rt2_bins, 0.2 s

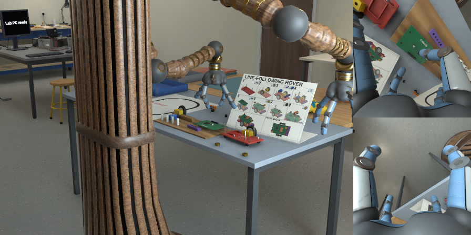R 514 -630 968, 0 0 -100, 0 100 0, 195, tips 0 -110 179, 109 0 179, 0 109 179, -109 0 179. L 541 90 913, 0 0 -100, -100 4 0, 62, tips 0 40 179, 144 0 160, 0 -41 179, -145 0 159. Base. Camera -1030 -1512 1467, 61 74 -27, 77 -64 -1

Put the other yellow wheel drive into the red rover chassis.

0 128 128 128 128 128 128 0 128 128 128 128 128 128 128 128 128 128 128 128 127 166 128 128 128 130 175 128 128 128 128 128 127 128 128 128 128 128 128 128 128 128
